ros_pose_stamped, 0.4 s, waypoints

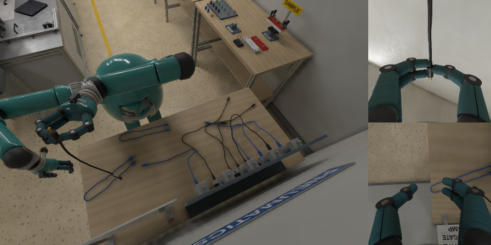R 345 -421 176, 1 0 -100, 0 100 0, 50, tips 0 -34 146, 12 33 147, -12 33 147. L 477 -173 635, 85 -35 39, 38 93 1, 5, tips 0 13 129, 12 -8 130, -12 -10 130. Base. Camera 709 23 974, -42 20 -88, 40 92 2
right_pose: {position: {x: 0.3450, y: -0.4207, z: 0.1760}, orientation: {x: 0.000, y: 1.000, z: -0.002, w: 0.004}}
right_gripper: {position: 0.0497}
right_thumb: {thumb_x: 0.0000, thumb_y: -0.0338, thumb_z: 0.1456}
right_index: {index_x: 0.0115, index_y: 0.0330, index_z: 0.1466}
right_middle: {middle_x: -0.0115, middle_y: 0.0330, middle_z: 0.1466}
left_pose: {position: {x: 0.4769, y: -0.1731, z: 0.6347}, orientation: {x: 0.110, y: 0.543, z: -0.157, w: 0.818}}
left_gripper: {position: 0.0055}
left_thumb: {thumb_x: 0.0000, thumb_y: 0.0132, thumb_z: 0.1293}
left_index: {index_x: 0.0115, index_y: -0.0084, index_z: 0.1296}
left_middle: {middle_x: -0.0115, middle_y: -0.0103, middle_z: 0.1304}
base: {forward: 0.0000, left: 0.0000, turn_left: 0.000}

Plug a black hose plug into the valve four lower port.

right_pose: {position: {x: 0.3450, y: -0.4206, z: 0.1760}, orientation: {x: 0.000, y: 1.000, z: -0.002, w: 0.004}}
right_gripper: {position: 0.0504}
right_thumb: {thumb_x: 0.0000, thumb_y: -0.0341, thumb_z: 0.1456}
right_index: {index_x: 0.0115, index_y: 0.0334, index_z: 0.1467}
right_middle: {middle_x: -0.0115, middle_y: 0.0334, middle_z: 0.1467}
left_pose: {position: {x: 0.4706, y: -0.1627, z: 0.6325}, orientation: {x: 0.160, y: 0.530, z: -0.232, w: 0.800}}
left_gripper: {position: 0.0000}
left_thumb: {thumb_x: 0.0000, thumb_y: -0.0002, thumb_z: 0.1204}
left_index: {index_x: 0.0115, index_y: 0.0015, index_z: 0.1235}
left_middle: {middle_x: -0.0115, middle_y: 0.0012, middle_z: 0.1235}
base: {forward: -0.0001, left: 0.0000, turn_left: 0.000}
